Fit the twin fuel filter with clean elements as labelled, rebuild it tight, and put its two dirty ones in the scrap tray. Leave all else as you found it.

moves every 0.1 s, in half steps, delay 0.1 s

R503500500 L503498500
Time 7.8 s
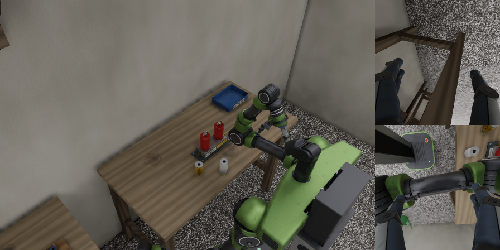C545 R599778508500600500431501573126t500425646i512574647m488574647e567803539 L426927402452588500561533428126t500575645i512426647m488426647e527881404

R503498500 L503496500
R503492500e500496500 L503490500e499492502
R503484500e500486500 L502482501e497484500
R503474500e502476501 L500472500e497472500
R503464500e502466501 L500462500e497462500
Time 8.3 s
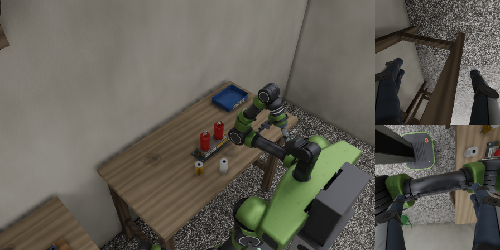C545 R599776508501600500431501573126t500425646i512574647m488574647e567802539 L426926402452588500561533428126t500575645i512426647m488426647e527880404

R503454500e502456501 L501452498e499452502
R503444500e502448501 L503444500e500446500
R503436500e500438500 L503434500e499442502
R503430500e499432502 L503430500e497442500
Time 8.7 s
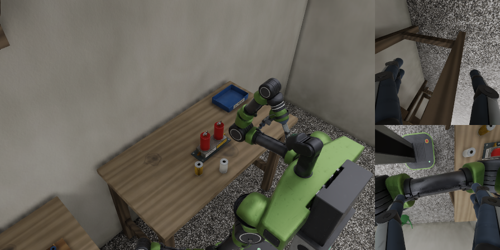C545 R599769508500600500431501573126t500425646i512574647m488574647e567795539 L426919402452588500561533428126t500575645i512426647m488426647e527874404

R504434501e500436500 L503432500e497442500
R506436499e502438501 L500434500e497442500
R504440498e502442501 L500438500e497442500
R503444500e500446500 L500442500e499442502
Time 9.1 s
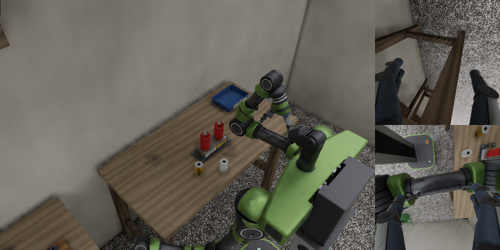C545 R599758508501600500431501573126t500425646i512574647m488574647e566785539 L426908402452588500561533428126t500575645i512426647m488426647e527865404

R503444500e500448500 L503442500e500442500
R503442500e502446501 L503442500e500442500
R503444500e502446501 L503442500e500442500
R503442500e502444501 L503440500e499442502
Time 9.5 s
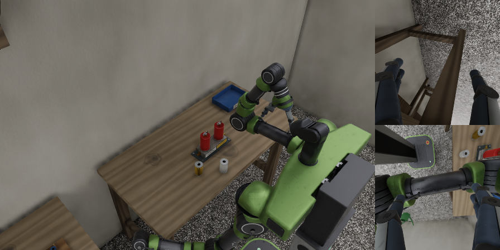C545 R599749508501600500431501573126t500425646i512574647m488574647e566776539 L426899402452588500561533428126t500575645i512426647m488426647e527856404

R503444500e502446501 L502440501e497442500
R503444500e502446501 L502442501e497442500
R503442500e500444500 L500440500e497442500
R506442499e500444500 L501440498e497442500
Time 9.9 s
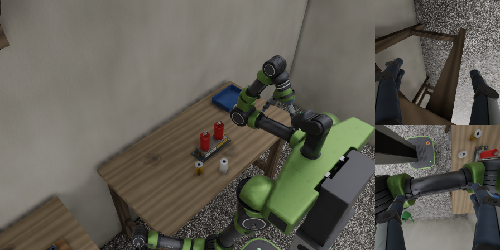C545 R599742508500600500431501573126t500425646i512574647m488574647e566767539 L426892402452588500561533428126t500575645i512426647m488426647e527847404

R506442499e502444501 L501440498e499442502
R506444499e502446501 L503442500e500442500
R503442500e500444500 L503440500e499442502
R503442500e500446500 L503442500e499442502
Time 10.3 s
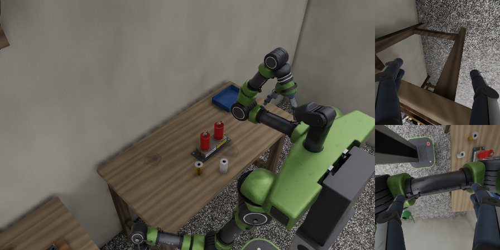C545 R599732508500600500431501573126t500425646i512574647m488574647e567758539 L426881401452588500561533428126t500575645i512426647m488426647e527838404

R503444500e500446500 L503442500e499442502
R503442500e500446500 L503442500e499442502
R503442500e502444501 L503440500e499442502
R503442500e502446501 L502442501e497442500
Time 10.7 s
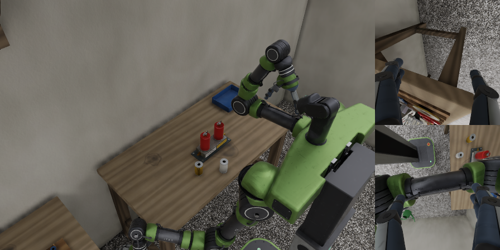C545 R599723508501600500431501573126t500425646i512574647m488574647e566749539 L426873401452588500561533428126t500575645i512426647m488426647e527829404

R504442501e502446501 L502442501e497442500
R504444501e502446501 L502442501e497442500
R506442499e502444501 L503438500e497442500
R504444498e500446500 L503440500e497442500
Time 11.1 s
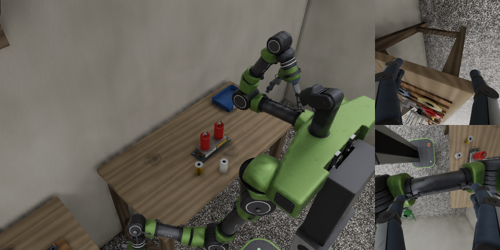C545 R599714508501600500431501573126t500425646i512574647m488574647e567740539 L426864402452588500561533428126t500575645i512426647m488426647e527820404

R504444498e500446500 L501442498e497442500
R503442500e500446500 L501442498e497442500
R503442500e500446500 L501442498e497442500
R503442500e500446500 L503442500e499442502
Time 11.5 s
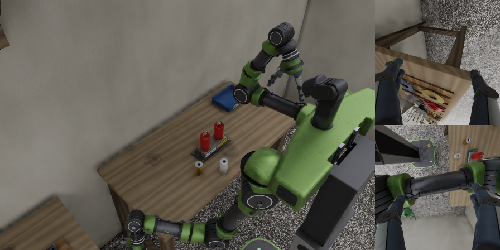C545 R599705508501600500431501573126t500425646i512574647m488574647e566731539 L426855402452588500561533428126t500575645i512426647m488426647e527811404

R504444501e502448501 L503442500e499442502
R506450499e502452501 L503448500e500442500
R506456499e503460500 L503454500e500444500
R504466498e501470498 L503464500e500456500
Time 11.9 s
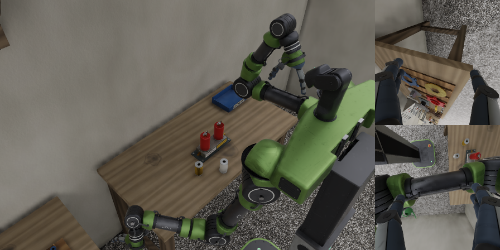C545 R599697508501600500431501573126t500425646i512574647m488574647e567723539 L425847401452588500561533428126t500575645i512426647m488426647e527802404

R503476500 L503474500e499470502
hold
hold
hold
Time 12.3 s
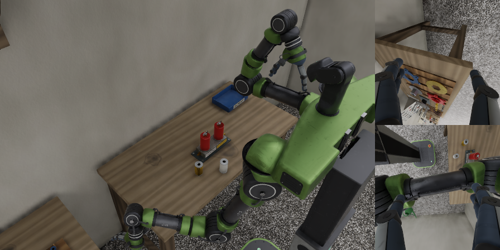C545 R599693508501600500431501573126t500425646i512574647m488574647e567718539 L426843401452588500561533428126t500575645i512426647m488426647e527796404

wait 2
R503492500488500489500t500508500i500492500m500492500 L502490518500510500500t500491500i500509500m500509500
R501488498473500476500t500512500i500488500m500488500 L502486538500522497500t500488500i500512500m500512500
R497480500456498459500t500511500i500489500m500489500 L501480560500534497500t500489500i500511500m500511500
R492476504444498448500t500510499i500490499m500490499 L503476576499542494500i500502500m500502500
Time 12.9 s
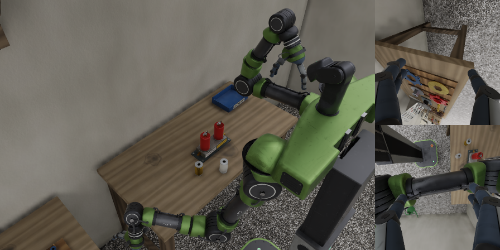C545 R599692508505600495432507573118t500432646i512567647m488567647e567720539 L426842404453588502558533425117t500568646i512434647m488434647e527796404

R486470510433498442500t500511500i500489500m500489500 L506474588499548494500t500492501i500506501m500506501
R479466512430500440500t500511500i500489500m500489500 L509472595499552494500t500498500i500503500m500503500
R474464516427502441500t500512500i500488500m500488500 L514470598499554494500t500497500
R466464520424504441500t500511500i500489500m500489500 L519470602498554496500t500497500i500501500m500501500
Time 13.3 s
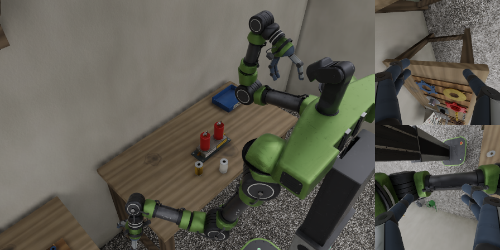C545 R597688508533587463439549562091t500445646i512554647m488554647e570733538 L426839417457589513539531413102t500559646i512440647m488440647e527796407

R457464526422506444500t500511500i500489500m500489500 L523470602496554495500t500484501i500510501m500510501
R451464531421508446500t500511500i500488500m500488500 L529472604496556495500t500497500i500503500m500503500
R442466537421512446500t500507500i500494500m500494500 L533470605495556494500t500489500i500510500m500510500
R434470544419516448500t500508499i500494499m500494499 L537472603493556495500t500509499i500496499m500496499
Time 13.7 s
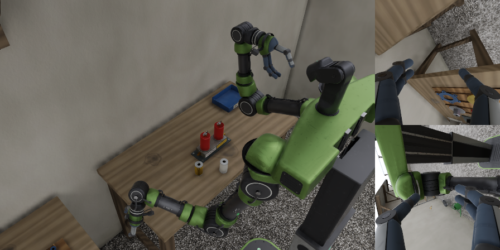C545 R591681511554551433462586535065t500458646i512541647m488541647e575749535 L429835433465591523513529405087t500550647i512446648m488446648e527796410

R425476550419520448500t500503500i500497500m500497500 L542472603493556495500t500508499
R419480555420524450500t500507499i500494499m500494499 L546474601495556497500
R413488561422528452500t500518496i500486498m500486498 L550472602494556498500
R409494565422534452500t500504500i500497500m500497500 L553474602494556498500
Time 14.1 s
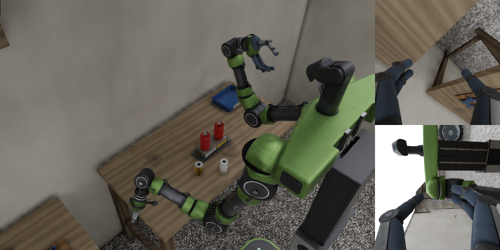C545 R580676518554501416490599495053t500465645i512535646m488535646e583763530 L435831449475593528484525404097t500558646i512443647m488443647e528795414

R403504571424540451500t500496501i500502501m500502501 L559474601492556497500
R399512576427544451500t500491502 L562474598492556497500
R397522579430548450500 L569474596491556499500
R396532583433552450500i500501500m500501500 L572476595491556499500
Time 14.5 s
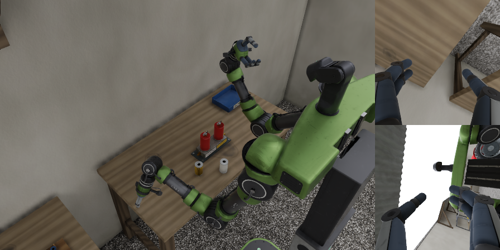C545 R564674529531454417510589455047t500468645i512532647m488532647e591775523 L444827466486594530456522413099t500559646i512443647m488443647e529795418

R400544586438556449500 L576476593490556500500
R403556588442560447500 L578474590490556500500
R406568590446562445500 L582474588490556500500
R412578592451564441500 L585474585492556501500
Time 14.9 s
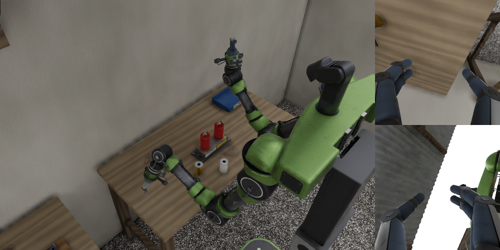C545 R547679543492425435513564424049t500466645i512533647m488533647e600785515 L455823480495596528432517429099t500559646i512443647m488443647e531795423

R421590591455564439500 L588476583492556501500
R431598591459564437500 L594476579492556501500
R443610590463562434500 L599476575490556503500
R455618588465562431500 L601476572490556503500
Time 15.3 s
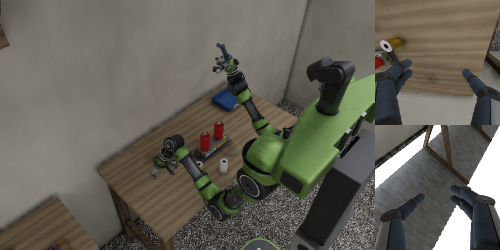C545 R532693559449421466500540408049t500466645i512533647m488533647e609791508 L469820494502597523414513451099t500559646i512443647m488443647e535794427

R469628586468560428500 L603476569489556505500
R482636580472558426500 L606476565489556505500
R499644573474554423500 L608476562489556505500
R514650566474552420500 L610478559491556506500
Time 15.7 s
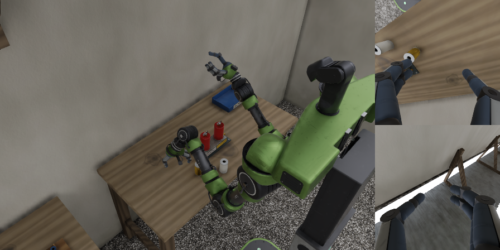C545 R525713574417444500481527405049t500466645i512533647m488533647e615795501 L485816505505599516403509479099t500559646i512443647m488443647e539794431

R528654557475548418500 L614476554491556506500
R541656549474544415500 L617476549490556507500
R557656538474540415500 L618476545491556509500
R569654527474534415500 L619478540491554509500
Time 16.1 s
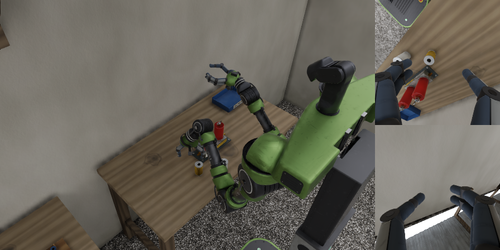C545 R528738585406485530467525409049t500466645i512533647m488533647e621798496 L502813514506599508401505509099t500559646i512443647m488443647e544794435

R584652513473530414500 L613478534493552507500
R592648502471526416500 L607478529493548507500
R603642487469522416500 L596480524495542507500
R608634476466518417500 L580484518495536507500
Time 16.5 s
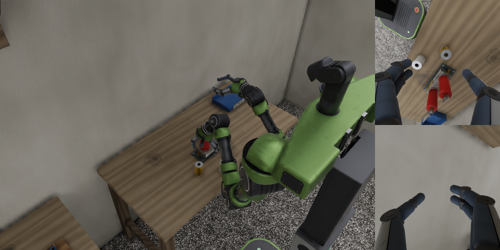C545 R540763589416532545463528411049t500466645i512533647m488533647e624799492 L520809520502600502407501537099t500559646i512443647m488443647e550793437

R615626462463514417500 L555490509498524503500
R619618450460510418500
R623608438458504421500
R624596426454502423500 L502498497500502500500
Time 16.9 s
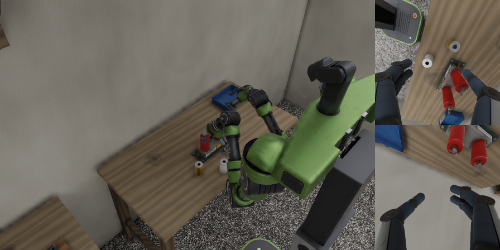C545 R558785584444572541468527409049t500466645i512533647m488533647e627800490 L530807523500600500414500551099t500559646i512443647m488443647e553793438

R625584414450498425500
R622572408448496428500
R607554412452494439500
R586536424459494451500
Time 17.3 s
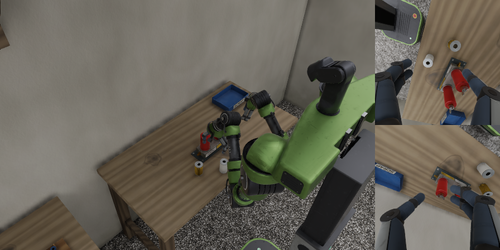C545 R578800572478596519476514404049t500466645i512533647m488533647e628800488 L531807522500600500414500552099t500559646i512443647m488443647e553793438

R554520448470496469500
hold
R509502487493498493500
hold
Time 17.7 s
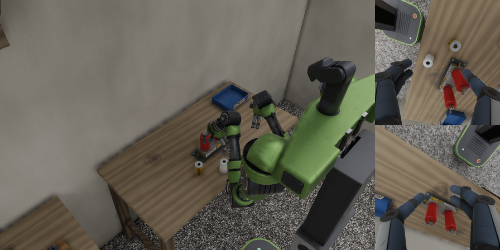C545 R590805562498600501480500402049t500466645i512533647m488533647e628800488 L531807522500600500414500552099t500559646i512443647m488443647e553793438

hold
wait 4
R501498496 L501498496
hold
hold
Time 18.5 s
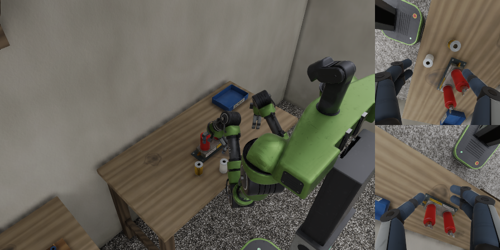C545 R590805561500600500481500402049t500466645i512533647m488533647e628800488 L531807522500600500414500552099t500559646i512443647m488443647e553793438

hold
hold
B502497501
B506489506
B513477512
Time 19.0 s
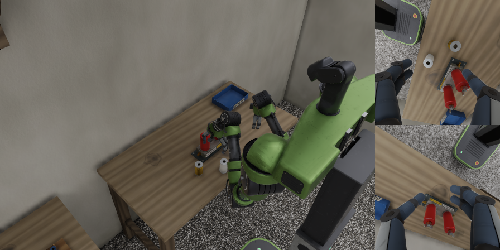C545 R590805561500600500481500402049t500466645i512533647m488533647e628800488 L531807522500600500414500552099t500559646i512443647m488443647e553793438

B520466518
B527457522
B531450526
B533446528
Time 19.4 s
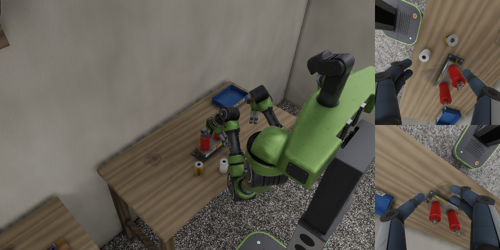C545 R587805574500600500486500401049t500466645i512533647m488533647e629800504 L530807532500600500412500547099t500559646i512443647m488443647e557793450

B532446529
B531450527
B528455524
B523463520
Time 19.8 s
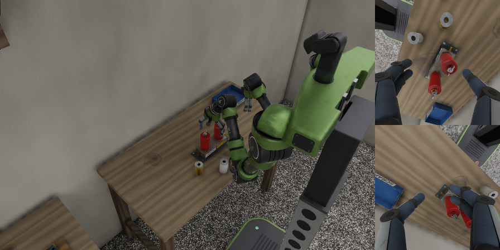C545 R582805599500600500494499400049t500466645i512533647m488533647e629800531 L528807553500600500408500540099t500559646i512443647m488443647e561793471

B516472515
B509484509
hold
hold
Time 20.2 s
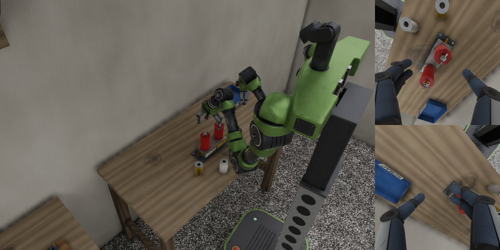C545 R577806612500600499499499400049t500466645i512533647m488533647e628800545 L525808563500600500407500536099t500559646i512443647m488443647e563793483

hold
hold
hold
hold
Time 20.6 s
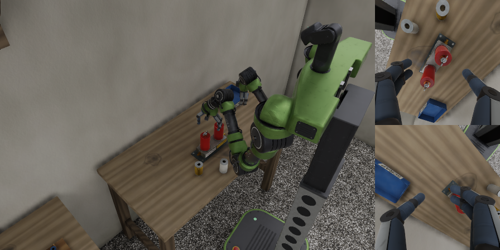C545 R577805610500600500499500400049t500466645i512533647m488533647e628800545 L525807561500600500406500535099t500559646i512443647m488443647e563793482

hold
hold
hold
hold
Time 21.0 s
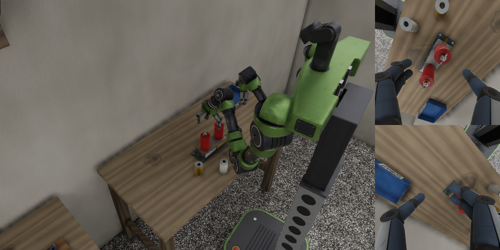C545 R577805611500600500499500400049t500466645i512533647m488533647e628800546 L525807562500600500407500536099t500559646i512443647m488443647e563793483

hold
hold
hold
hold
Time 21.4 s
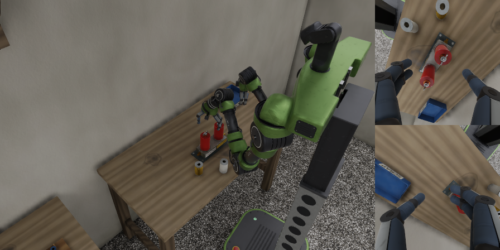C545 R577805611500600500499500400049t500466645i512533647m488533647e628800545 L526807562500600500407500536099t500559646i512443647m488443647e563793483

hold
hold
hold
L524520488
L550542479
